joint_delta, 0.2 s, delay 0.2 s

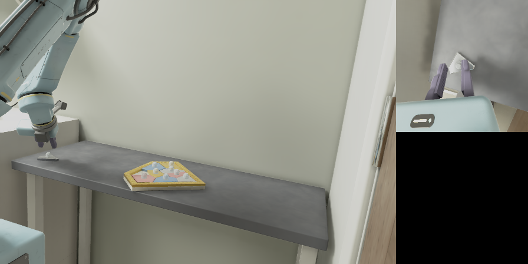R joints 17 36 49 136 -140 35 -68, 488 174 51, 54 24 -81, 40 -92 0, 28. Torso joints 424. Camera -265 -555 329, 93 31 -20, 34 -94 9

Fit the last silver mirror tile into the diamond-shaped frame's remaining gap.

R498511499501486513504500
